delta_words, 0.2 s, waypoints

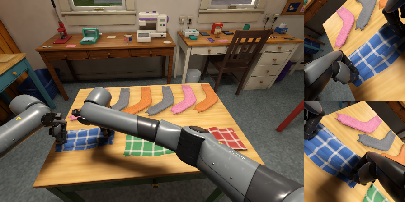R -209 548 384, 8 89 -45, -19 46 87, 0, tips 16 40 124, 24 51 125, 6 49 124, -14 43 56. L -399 548 354, 4 90 -43, 9 -43 -90, 0, tips 15 -39 124, 23 -46 123, 6 -47 125, -14 -43 56. Base. Head -5 41. Camera 688, 0 66 75, 100 0 0

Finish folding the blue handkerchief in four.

R up 1 away 1 tipaway 0t502513495i499494497m500497497r500499502 L left 1 up 1 near 1 tipaway 0t503486495i500500499m500502497r500501502 B500500500
